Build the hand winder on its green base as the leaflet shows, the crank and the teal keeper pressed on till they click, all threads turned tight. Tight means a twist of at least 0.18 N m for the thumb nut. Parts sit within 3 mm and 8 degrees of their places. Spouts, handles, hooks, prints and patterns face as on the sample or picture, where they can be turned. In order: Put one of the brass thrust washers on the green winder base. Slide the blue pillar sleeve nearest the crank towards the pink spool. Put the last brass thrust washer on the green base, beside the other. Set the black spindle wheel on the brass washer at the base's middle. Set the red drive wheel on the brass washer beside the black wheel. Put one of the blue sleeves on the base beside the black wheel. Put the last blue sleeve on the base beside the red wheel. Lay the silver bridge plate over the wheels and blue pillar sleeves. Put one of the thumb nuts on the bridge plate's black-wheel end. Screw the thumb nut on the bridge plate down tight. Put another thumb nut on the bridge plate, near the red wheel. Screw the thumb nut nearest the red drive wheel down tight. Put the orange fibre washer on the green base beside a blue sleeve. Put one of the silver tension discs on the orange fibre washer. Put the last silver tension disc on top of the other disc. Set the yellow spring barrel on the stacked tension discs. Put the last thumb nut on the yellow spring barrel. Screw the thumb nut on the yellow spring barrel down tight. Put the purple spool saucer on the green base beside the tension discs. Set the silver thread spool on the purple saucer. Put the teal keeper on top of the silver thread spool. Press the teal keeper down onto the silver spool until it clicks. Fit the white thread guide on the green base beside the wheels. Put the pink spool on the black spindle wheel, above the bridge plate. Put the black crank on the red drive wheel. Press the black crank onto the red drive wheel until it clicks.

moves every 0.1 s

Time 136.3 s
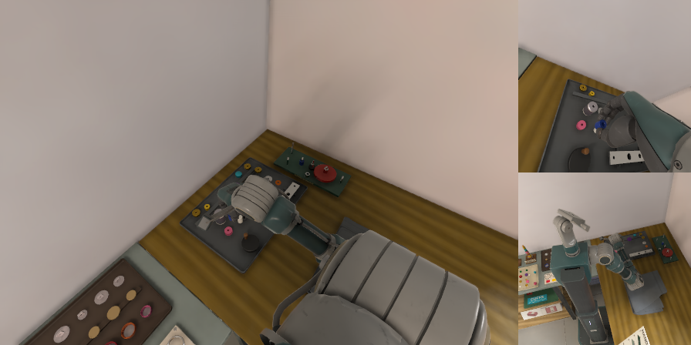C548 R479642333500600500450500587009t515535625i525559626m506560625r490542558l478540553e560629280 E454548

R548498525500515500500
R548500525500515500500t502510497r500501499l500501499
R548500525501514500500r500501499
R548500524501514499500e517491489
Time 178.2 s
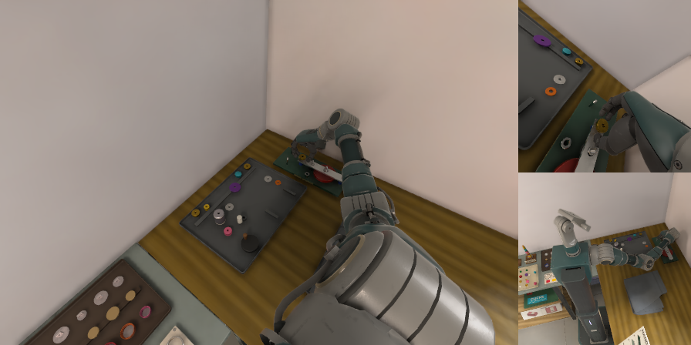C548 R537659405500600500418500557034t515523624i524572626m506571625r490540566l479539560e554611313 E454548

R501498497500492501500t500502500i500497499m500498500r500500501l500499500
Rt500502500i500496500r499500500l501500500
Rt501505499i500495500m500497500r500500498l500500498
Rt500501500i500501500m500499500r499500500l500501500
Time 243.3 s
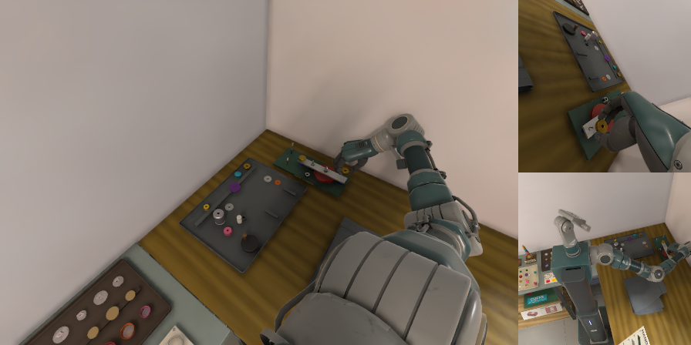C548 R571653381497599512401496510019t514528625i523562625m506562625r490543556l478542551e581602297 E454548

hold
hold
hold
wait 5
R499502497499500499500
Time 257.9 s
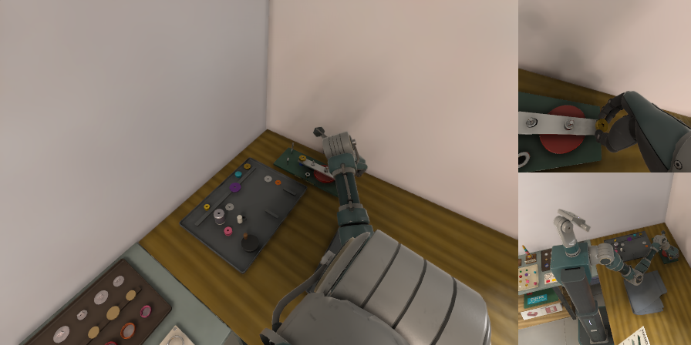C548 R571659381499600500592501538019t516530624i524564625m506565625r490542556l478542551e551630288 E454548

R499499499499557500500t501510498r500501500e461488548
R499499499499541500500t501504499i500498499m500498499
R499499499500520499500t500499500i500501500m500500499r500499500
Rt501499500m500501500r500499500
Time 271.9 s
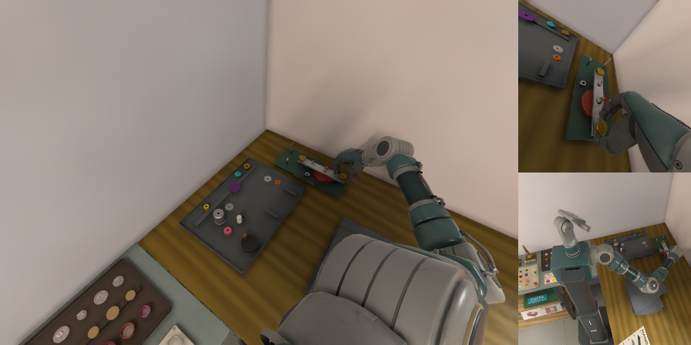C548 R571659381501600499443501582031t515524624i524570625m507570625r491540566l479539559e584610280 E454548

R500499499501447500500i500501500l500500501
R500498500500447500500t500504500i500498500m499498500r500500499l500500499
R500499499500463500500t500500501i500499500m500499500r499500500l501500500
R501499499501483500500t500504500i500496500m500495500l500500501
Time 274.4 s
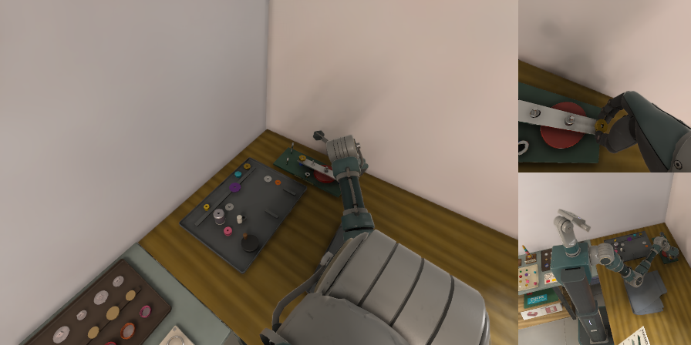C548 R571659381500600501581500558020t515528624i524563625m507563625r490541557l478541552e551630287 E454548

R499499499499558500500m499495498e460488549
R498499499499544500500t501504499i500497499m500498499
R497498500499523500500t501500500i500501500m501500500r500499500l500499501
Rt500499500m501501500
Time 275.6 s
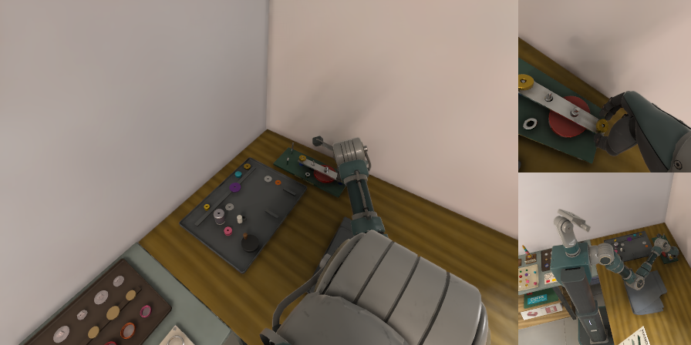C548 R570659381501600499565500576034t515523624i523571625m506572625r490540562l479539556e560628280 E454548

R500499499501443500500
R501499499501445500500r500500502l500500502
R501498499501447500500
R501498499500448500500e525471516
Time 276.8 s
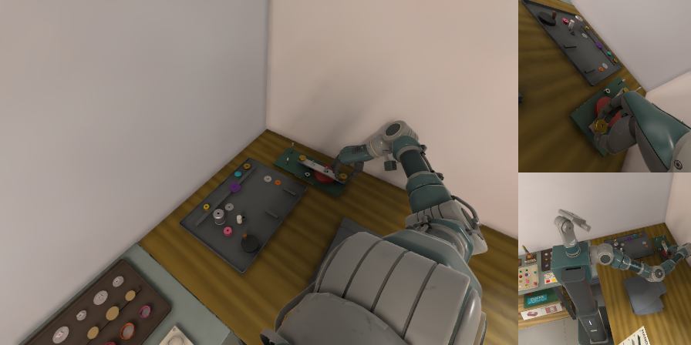C548 R571659380500600500405500532024t515525624i524563626m506565625r490540566l479539559e582601297 E454548

Rm500496500
Rt500504500i499497499m500499500r500500499
Rt501509498i499494498m500498498r500500497l500500498
Rt501513497i499492497m500496497l500500497
Ri499493498r500500497
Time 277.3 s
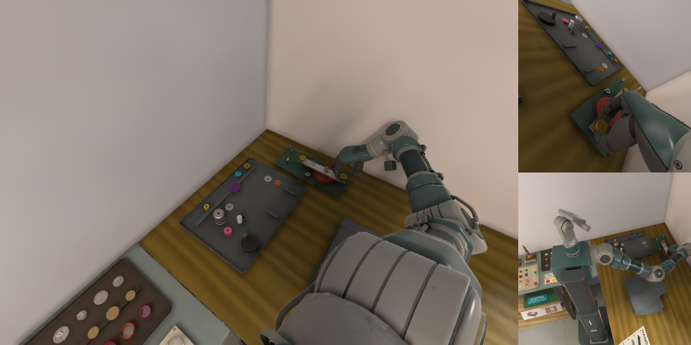C548 R571659380500600500405500532020t515528623i524562625m506563625r490540564l479539558e582601297 E454548

R499499498500509500500i499492498m500494498r500500497l501501497
R499499498500530500500r500500497
R499499499500547500500t501510498m500495499r500500497l501501498
R500499499500552501500r500500497l500500498
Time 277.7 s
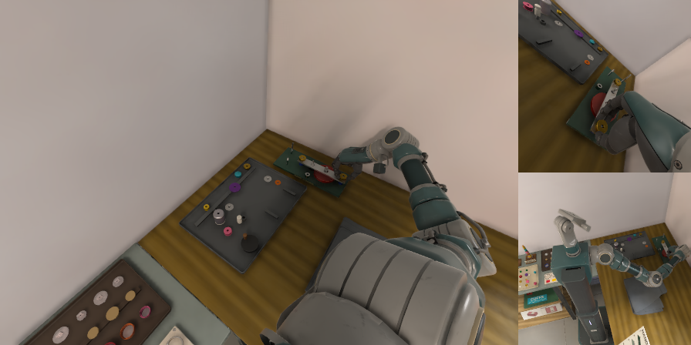C548 R571659380501600499424501564019t514528623i524561625m506563625r490540561l479540555e583606287 E454548

R500499499501551501500e497520467
R500499499501550500500t503510498r500501497l500500498
R499499499500550500500e483524484
R499500499500552501500
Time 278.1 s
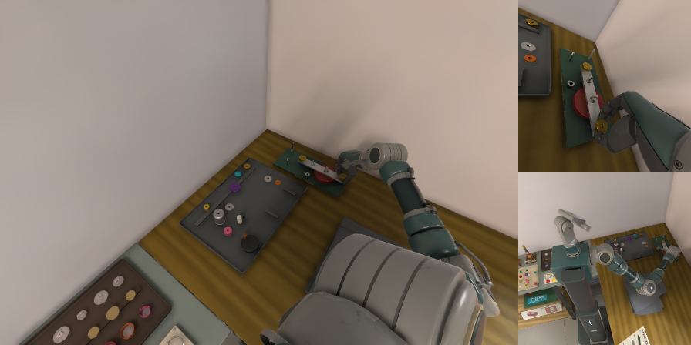C548 R571659381500600500485500599019t514529624i525562626m507564625r490541558l479540552e580615275 E454548

R499500499500555501500t503509498r499501499l500501499
R499500499500558500500
R499500499499559500500
R499500499499558500500t503509498r500501499l500501499
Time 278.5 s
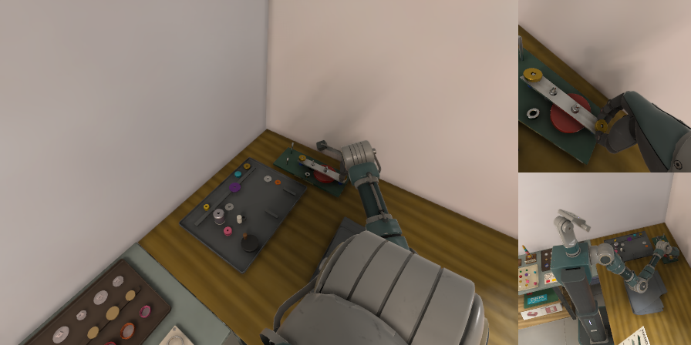C548 R571659381499600501561500579019t515528624i525562626m507564625r490541557l478541551e564626280 E454548

R499500499499558500500
R499499499499558500500
R498499499499557500500t502509498r500501500
R497499499499542500500t501504499i499497499m500498499
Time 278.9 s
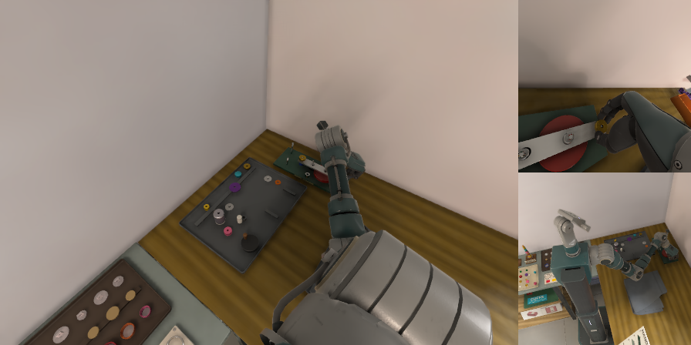C548 R571659381500600501600500509019t515528624i524562625m507563625r490542556l478542551e545628296 E454548

R497499499499521500500t500499500i500501500m500501500r500499500
R497498499i500501500r500499500
R498498499499499500500t501498500i500501500m500501500
R498498499499482500500t500497500i500501500m500501500e514502489
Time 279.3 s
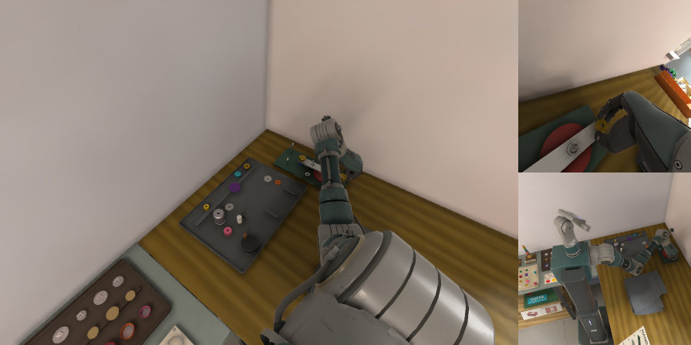C548 R570658381500600501600500491023t515527624i525564626m507566626r490542556l478542551e541626301 E454548

R498498499499460500500t500495500i500503499m500503499
R499498499500447500500i499508499m500505499r500499502l500499501
R499498499501443499500i499508499r500499506l501498505e543502459
R499499498501443499500i499505500r500499505l500498504
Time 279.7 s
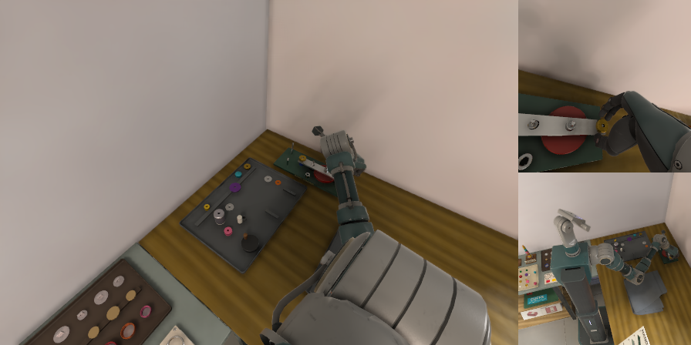C548 R570659381500600500584500555034t515523624i524571625m507571625r490541558l478541552e555629286 E454548

R500499498500443500500i499500500m500500501l501498506
R501499499500443500500i500498500m500499500r500500502
R501499499501443500500m500499500r500500502l501500504
R500499499501445500500r500500502l500500502
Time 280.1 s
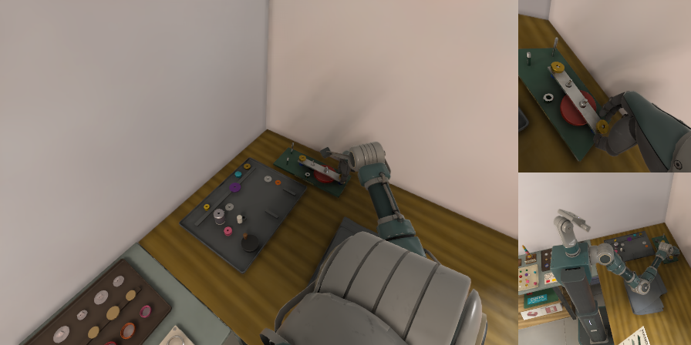C548 R570659381501600499527501596034t515522624i524572625m507572625r490540562l479539558e574621276 E454548

R500498499501447500500r500500502
R501499500500449500500r500500503l500500501
R501499500500449500500t500504500i499498500m500498500r500500501l501500500
R501499500500448500500t500503500i500497500m500496500r500500502
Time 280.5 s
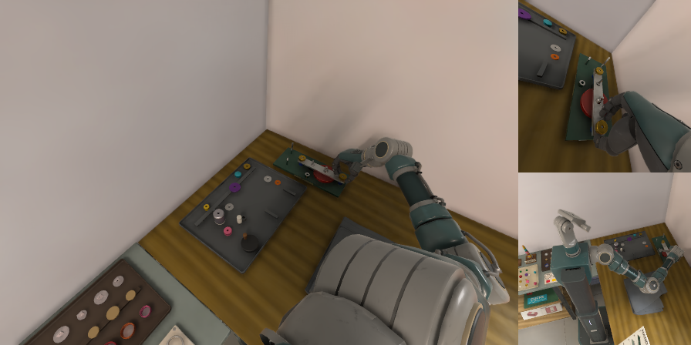C548 R571659381501600499453501588034t515522624i524571625m507571625r490540565l478539559e585608281 E454548

R500499500500446501500t500503500i500496500r500500501
R500498499501452501500t500503500i500496500m500495500
R501498499501471500500i500496500m500495500l500500501
R501500498500488500500t500498500i500496500m500495500
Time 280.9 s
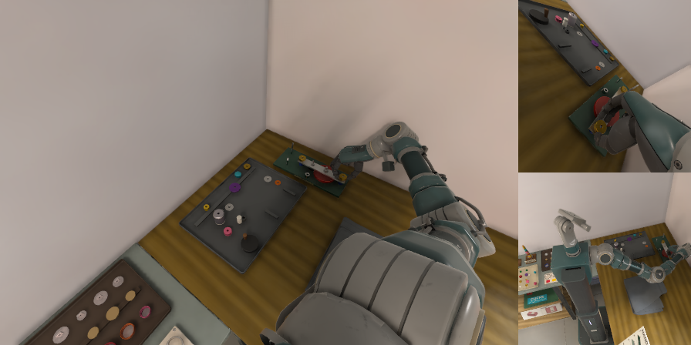C548 R571659380500600500407500537026t515526624i524567625m507566625r490540566l479539559e583600295 E454548

R500500497500497500500i500496500m500495500
Ri500496500m499500500
R500500498i500496500m500501500
Rt500501500i500501500m500499499
Rt500506499i499498499m500496499r500500499l500500499
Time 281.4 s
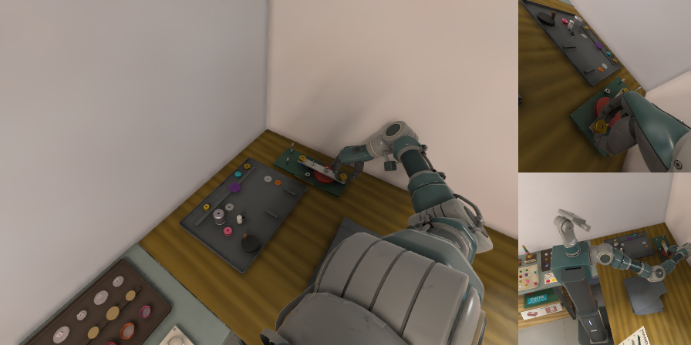C548 R571659380500600500405500532025t515523624i524562626m506564625r490540566l479539560e583600296 E454548

Rt501511498i499496498m500493498r500500497l500500497
Rt501512497i499494498m500492497l501500497
R499500499500510500500t501510498r500500497
R499500499500532500500i499494499r500500497l501501497
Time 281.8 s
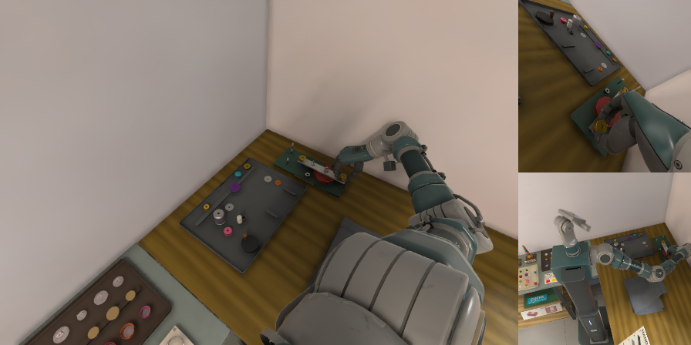C548 R571659380500600500406500534020t515528623i524562625m506562625r490540564l479539557e583601295 E454548

R499499498500549500500t500506499i499496499m499495498
R500499498500554501500t500508499r500500497e496529459
R500499499500553501500t501509498i499495499m499493498r500500497l500500498e487532467
R500499499500553501500t502509498i499494498m500492497l500500498
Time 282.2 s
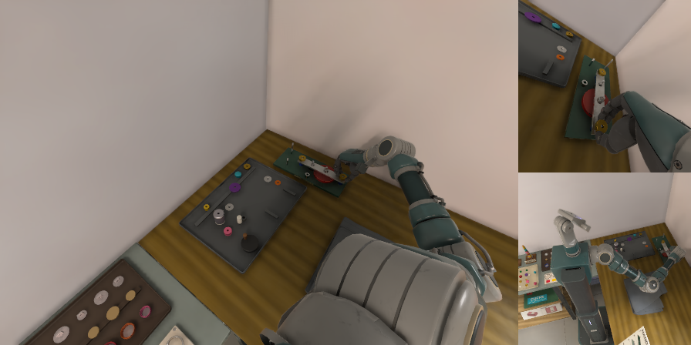C548 R571659381500600499447500585020t514528624i523562625m506563625r490540561l479540555e582611279 E454548

R500500499500553500500r500501497l500500498e478527485
R499500499500555500500l500501498
R499500499500557500500
R499500499500558500500r499501499
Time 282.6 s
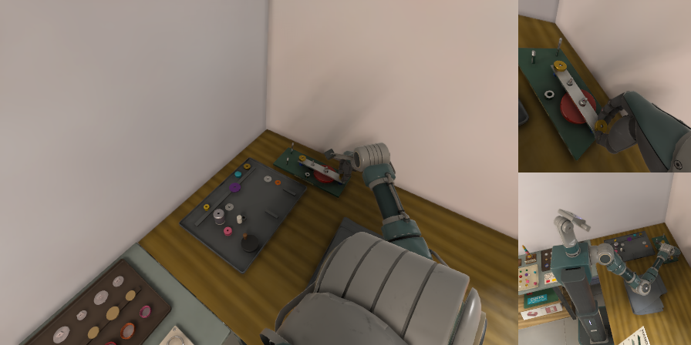C548 R571659381500600500531501595019t515528624i524562625m506563625r491541557l479541552e571623276 E454548

R499500498500558500500
R499500498500558500500r499501499l500501499
R499500499499558500500
R498500499499558500500
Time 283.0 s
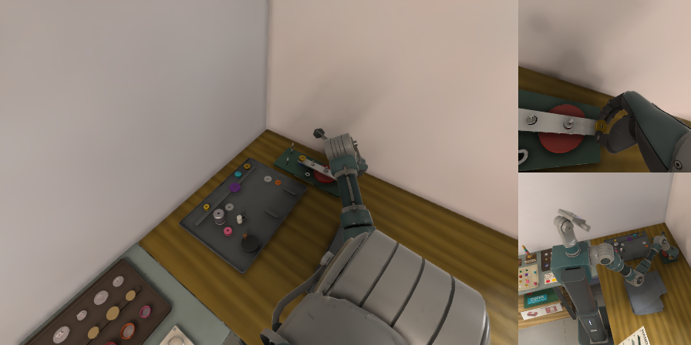C548 R571659381499600500591500542019t515528624i524562625m506562625r490542556l478542551e551629289 E454548

R498499499499555500500t501507498i499496499m500495498r500501499
R497499499499537500500t500502500i500499500m500498500r500501500
R497499499499516500500t500499500i500501500m500501500r500500501
R497498499500503500500t501498500i500501500m500501500r500499501
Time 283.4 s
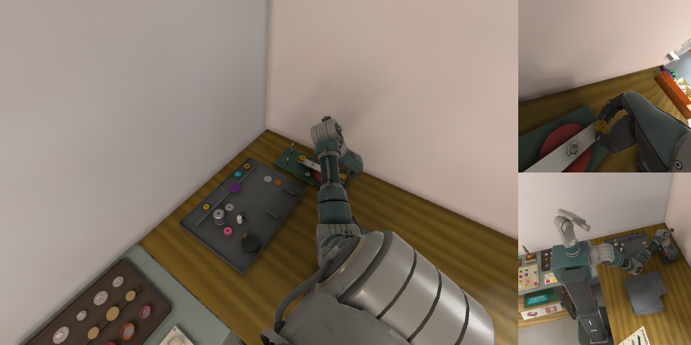C548 R571659381500600500599500490021t514528624i524563625m506564626r490543556l478542551e540626301 E454548

R498498499500495500500t501498500i500502500m500501499
R498498499500475500500t501497500i500502500m500501499e518506481
R498498499500455500500t500496500i500505499m500504499r500500501l500499501
R499498498500445500500i500506499m500505499r500498503l501498503
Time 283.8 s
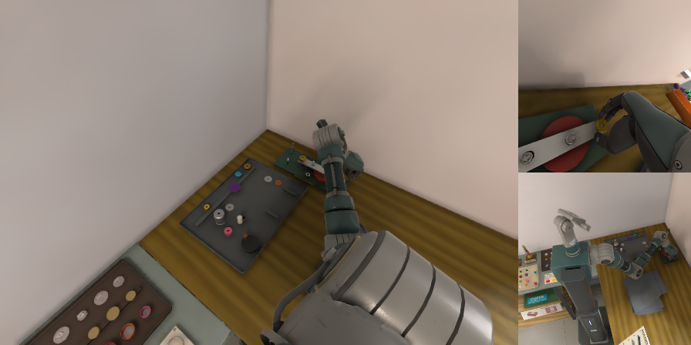C548 R570659381500600500597500523028t515525624i524567625m506568625r490542557l478542551e546628294 E454548

R499499498500444500500i500505500m500505500r500499506l501498505e544501460
R500499498501443499500t500499501m500502501l500499503
R500499499501443500500i500500501r500500503l500499502
R501499499501443500500m500499500r500500502l500500502
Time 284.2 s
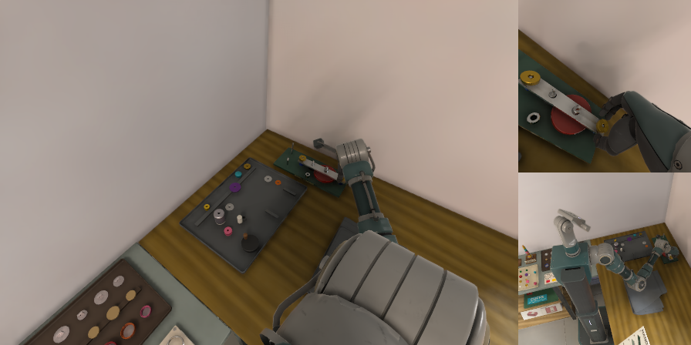C548 R570659381500600499550500587035t515522624i524572625m506572626r490540563l478539555e564626279 E454548

R501498499501444500500r500500502
R501499499501446500500r500500502
R500499500500448500500t500502500i500498500m500498500r500500502l501500503
R501498500500448500500t500504499i500497499
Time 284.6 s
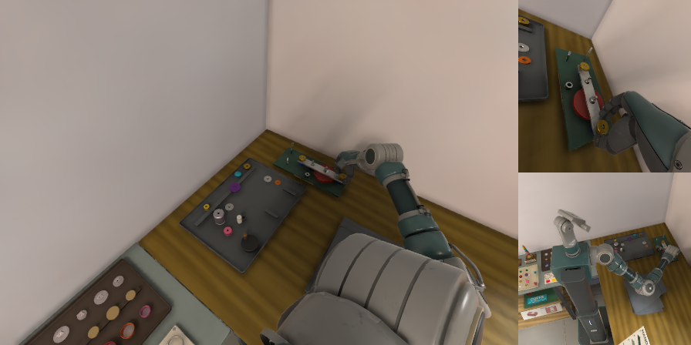C548 R570659381501600499474501597034t515523625i524571626m506571625r490540565l479539557e581614277 E454548

R501498500501448501500t500500499i500500499m500499500l500500502e509477530
R501498500501447501500t500499500i500502500m500501500
R500499500500446500500t500499501i500501501m500499500
R501498499500457500500t500503500i500499500m500498499
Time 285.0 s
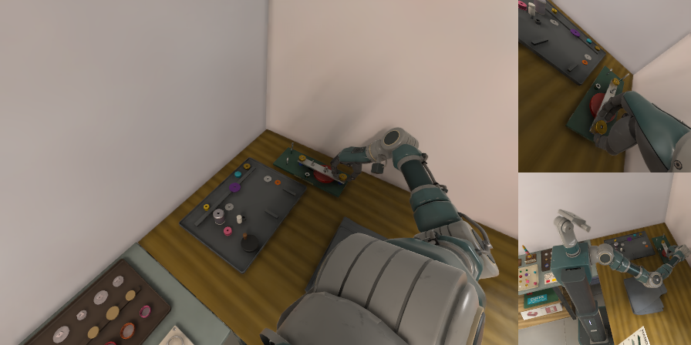C548 R571659381500600500420500560032t515523624i524571625m506571625r490540566l478539559e583604291 E454548

R501497498501477500500t500508499i499496500m500495499r500500498l501500498
Rt500501500i500499500m500499500r500500501l501500500
R500499498500499500500t500499500m500501500r500500501
Rt500497500l500500501
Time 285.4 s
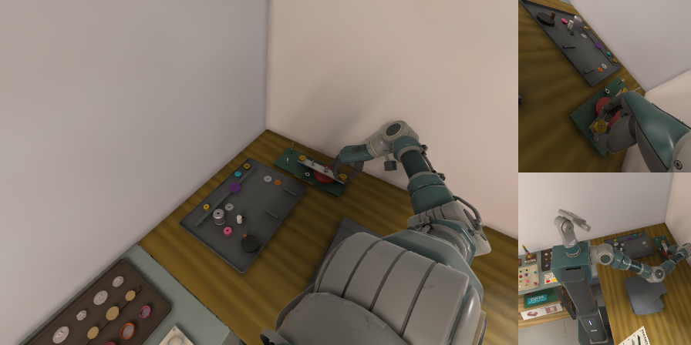C548 R571658380500600501406500533026t515526624i524568625m506567625r490540565l479539559e582601296 E454548

Rm500501500
Rt500499500
hold
Rt500501500i500499500
R500501498500499500500t501506499i500497499m500498499r500500499
